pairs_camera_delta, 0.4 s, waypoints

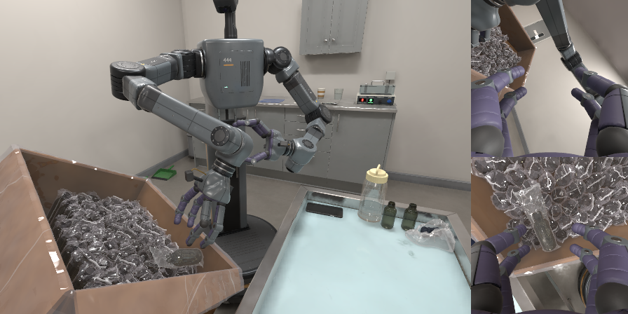R -122 200 675, -47 88 4, -49 -30 82, 81, tips 22 -50 176, 22 50 176, -22 50 176, -22 -50 176. L 6 -60 855, -95 -14 -29, 11 -99 10, 90, tips 22 54 176, 22 -55 176, -22 -55 176, -22 55 176. Camera 619, -3 -93 -36

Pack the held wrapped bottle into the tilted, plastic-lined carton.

R: position x=+5 y=-84 z=-3 rotation rx=+0.5 ry=+0.5 rz=+0.0 grip=+1 thumb thumb_x=+0 thumb_y=-1 thumb_z=+0 index index_x=+0 index_y=+0 index_z=+0 middle middle_x=+0 middle_y=+1 middle_z=+0 ring ring_x=+0 ring_y=+0 ring_z=+0 | L: position x=+0 y=+0 z=-1 grip=-1 thumb thumb_x=+0 thumb_y=+1 thumb_z=+0 middle middle_x=+0 middle_y=+0 middle_z=+0 ring ring_x=+0 ring_y=+0 ring_z=+0
